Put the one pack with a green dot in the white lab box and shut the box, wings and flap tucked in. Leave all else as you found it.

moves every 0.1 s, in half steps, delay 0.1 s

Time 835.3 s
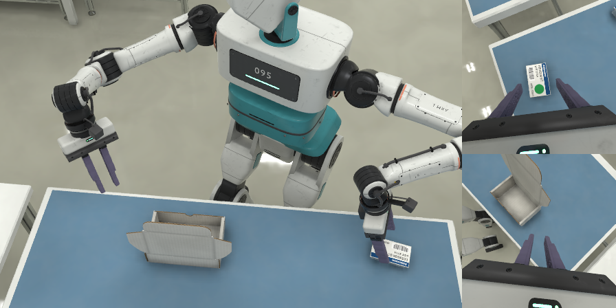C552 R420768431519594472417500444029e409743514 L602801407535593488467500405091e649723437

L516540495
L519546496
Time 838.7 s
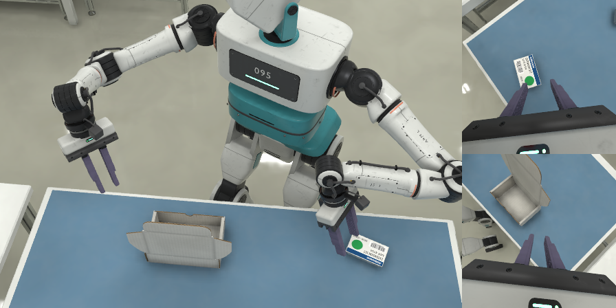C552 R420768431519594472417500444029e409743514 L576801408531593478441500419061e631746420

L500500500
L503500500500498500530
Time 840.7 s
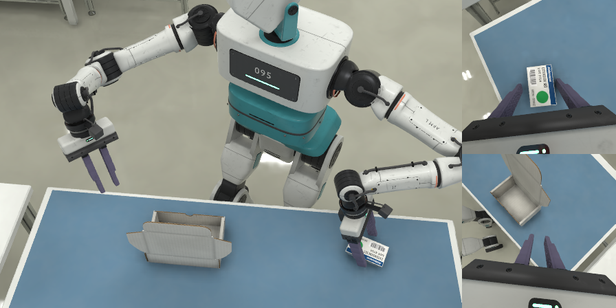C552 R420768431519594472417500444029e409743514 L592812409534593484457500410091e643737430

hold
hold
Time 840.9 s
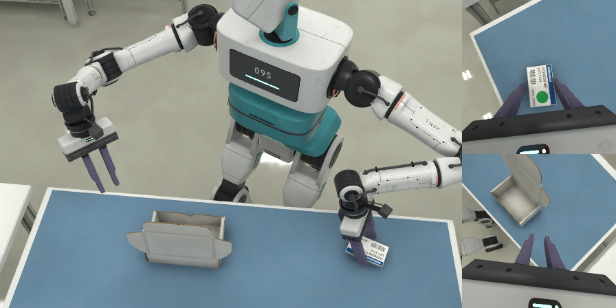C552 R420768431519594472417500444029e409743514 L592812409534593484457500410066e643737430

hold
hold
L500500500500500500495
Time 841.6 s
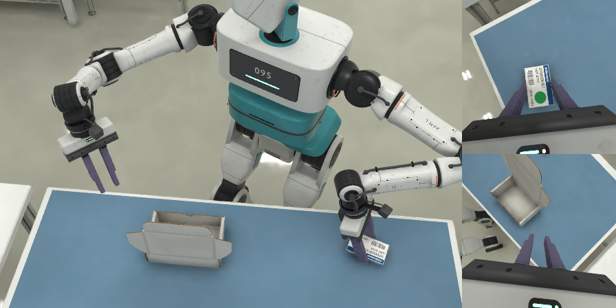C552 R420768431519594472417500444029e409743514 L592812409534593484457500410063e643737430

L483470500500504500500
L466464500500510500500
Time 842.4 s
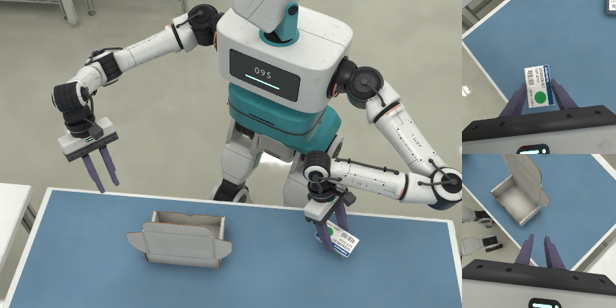C552 R420768431519594472417500444029e409743514 L567801411529593476436500423063e623745415

L395484510501530502500e397486454
L393484509501530502500e396466460
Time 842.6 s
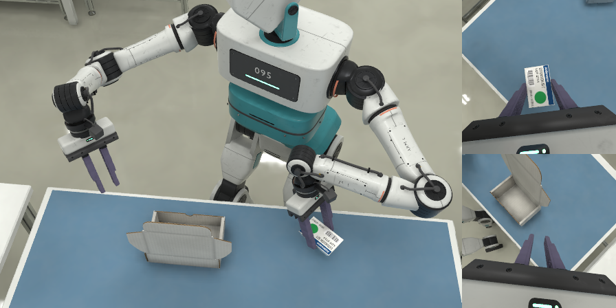C552 R420768431519594472417500444029e409743514 L556800412526592473428500431063e612744409

L394484508501530502500e398450468
L394482508501532502500e400442479
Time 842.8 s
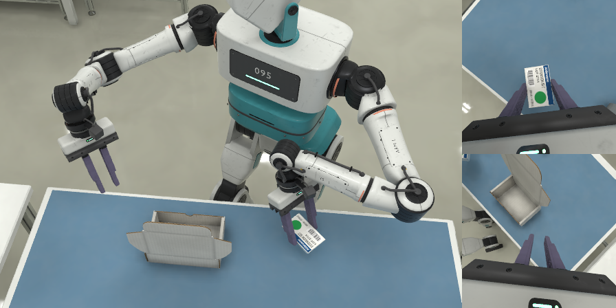C552 R420768431519594472417500444029e409743514 L544798413523593470420501440063e600741404

L393484509501532502500e402432488
L393484509500530503500e407430498
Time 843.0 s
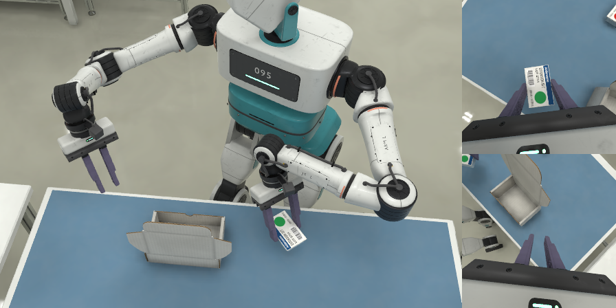C552 R420768431519594472417500444029e409743514 L532796414519593468413501450063e589734402

L393486506500530503500e413452507
L394490504501532502500
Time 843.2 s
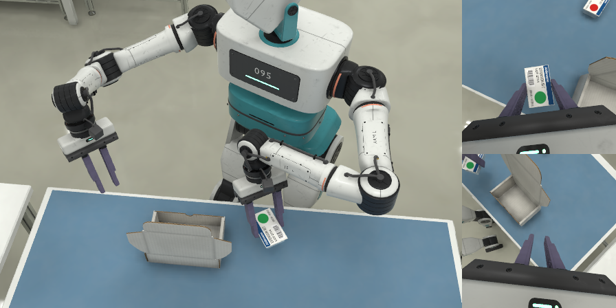C552 R420767431519594472417500444029e409743514 L520794415515593465408500460063e578726401

L393496499501532502500
L390498496500530503500
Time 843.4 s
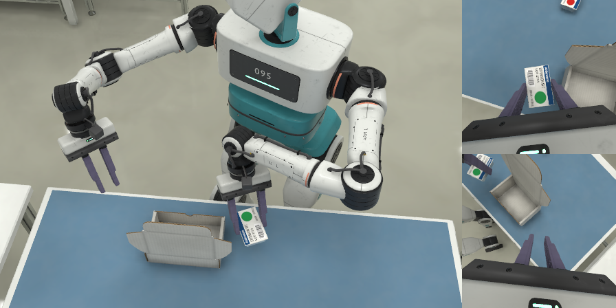C552 R420768431519594472417500444029e409744514 L508793415511593464404501472063e568724403

L390502496500530503500
L392502495498532501500
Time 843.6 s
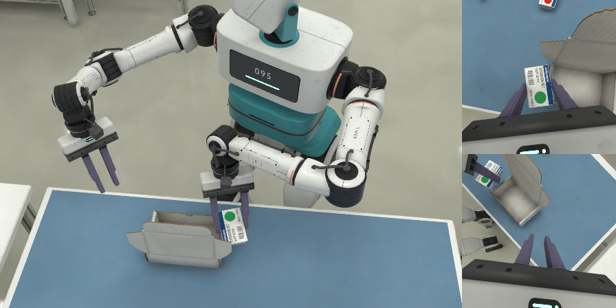C552 R420767431519594472417500444029e409743514 L496793415507593463402501483063e560724405

L396502494498530501500e442494525
L405502495500528503500
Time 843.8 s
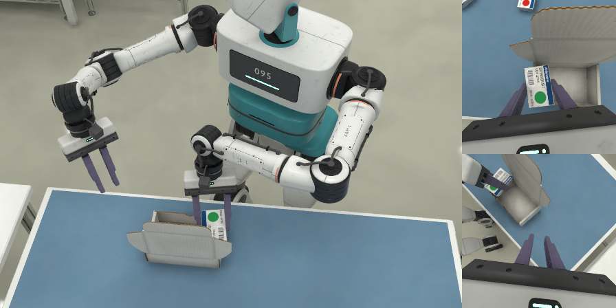C552 R420768431519594472417500444029e409743514 L484794414503593463400501495063e552724408

L423502497500522503500
L446502497501516502500
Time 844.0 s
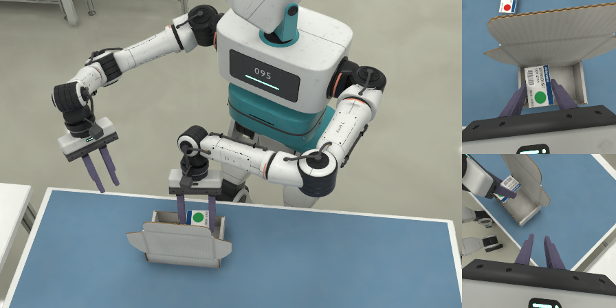C552 R420768431519594472417500444029e409743514 L474794414499593462400501505063e546723411

L470502497501510502500
L489502498
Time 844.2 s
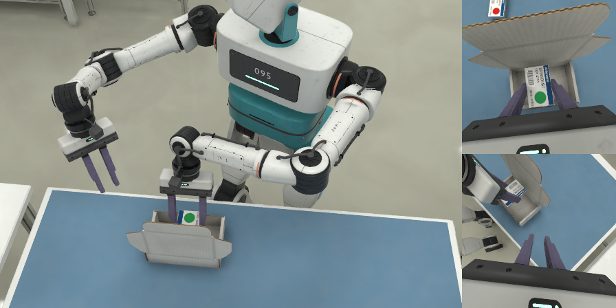C552 R420768431519594472417500444029e409743514 L469794414497593463400501510063e542724413

hold
hold
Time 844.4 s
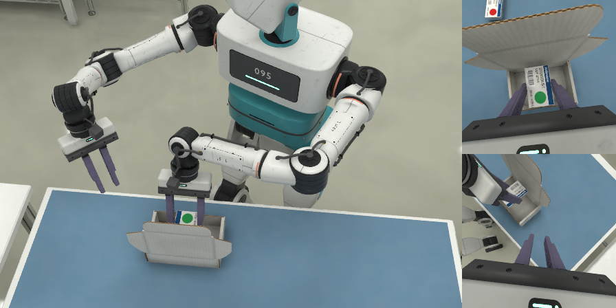C552 R420768431519594472417500444029e409743514 L468794413496593463401500511063e542724413

L500512500
L498528497
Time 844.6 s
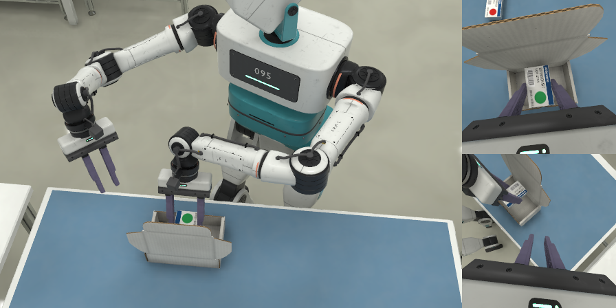C552 R420768431519594472417500444029e409743514 L468794414496593463401500511063e542724413

L498548497
L498558497
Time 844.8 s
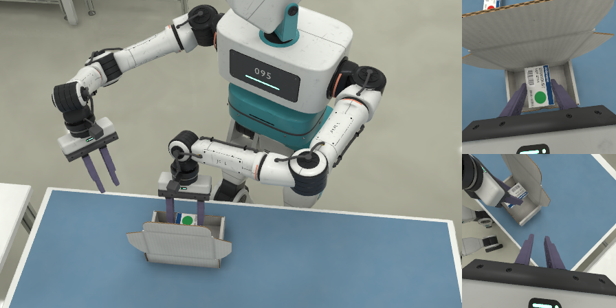C552 R420768431519594472417500444029e409743514 L468798413496593463401500510063e541726413

L499558498
L499546498e495516504
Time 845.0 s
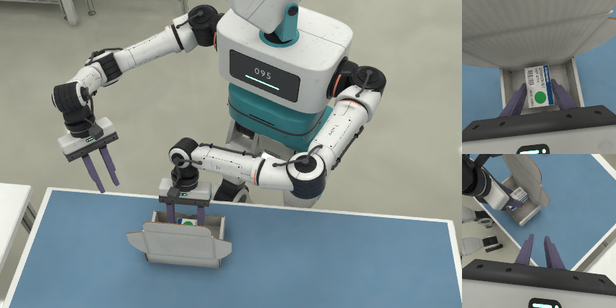C552 R420768431519594472417500444029e409743514 L468805413496593463401500510063e541730414

L500532497e497508502
L500518497500500500516e503508500
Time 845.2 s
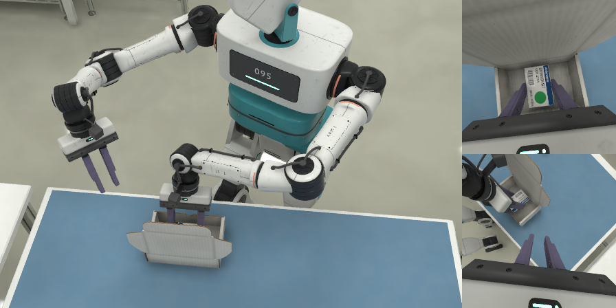C552 R420768431519594472417500444029e409743514 L468810413496593463401500510063e540732414

hold
L501502502
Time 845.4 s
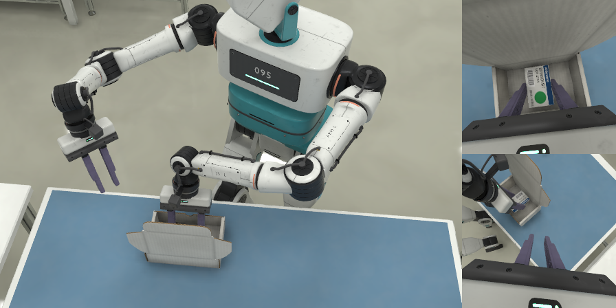C552 R420767431519594472417500444029e409743514 L468811412496593463401500510063e540733414

hold
hold
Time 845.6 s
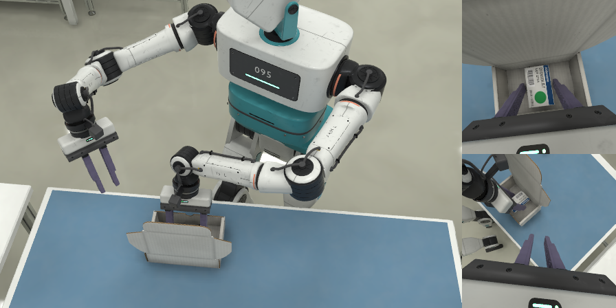C552 R420768431519594472417500444029e409743514 L468812413496593463401500510079e540733414

hold
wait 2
R502500496501496502500 L500490503498502501500
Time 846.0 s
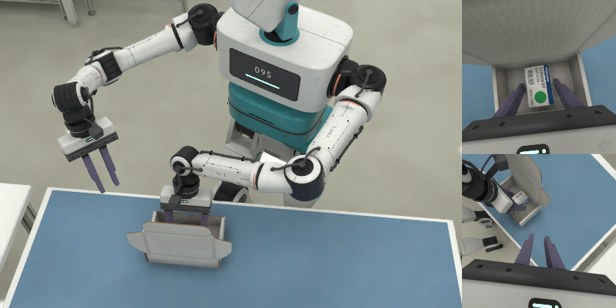C552 R420768431519594472417500444029e409743514 L468811413496593463401500510079e540733414

R504500492501494502500e500490493 L500480507498504501500
R508502487502488503500e501482487 L504470512498508501500
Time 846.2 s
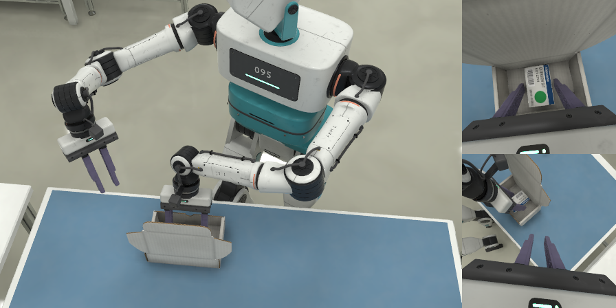C552 R420768430519594472418500443029e409743514 L468811413496593463401500511079e540733414

R511502482504482505500e503474480 L506460515498516501460
R514500475503480508500e509476471 L508456514497524502460
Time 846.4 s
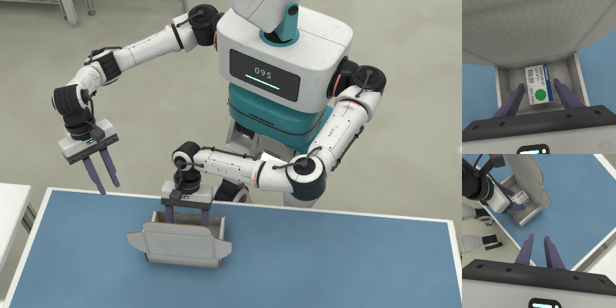C552 R421768429519595474420499440029e409741512 L468808414494592462401500514079e541731413

R513502473503480508500e511474467 L513456511494530502460
R513502473505478506500e512468469 L515458507494534502460
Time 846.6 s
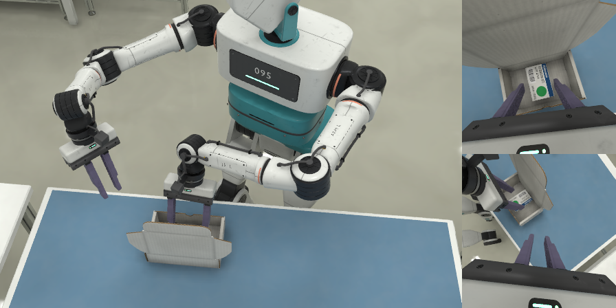C552 R423768426518595476425498434029e410738509 L469802416490592462403499523074e544728412

R513502473503476508500 L518458501496536501476
R513502473503478508500 L523460498494536499500
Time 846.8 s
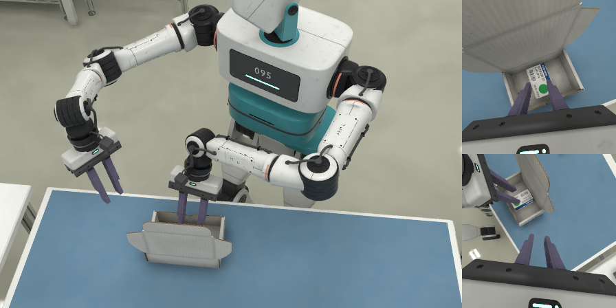C552 R424768423518596480431498428029e411734505 L471798417484591461407499536039e548725409

R514502475504478509500 L526462496496534498500
R513502473504478509500 L530464493496534495500
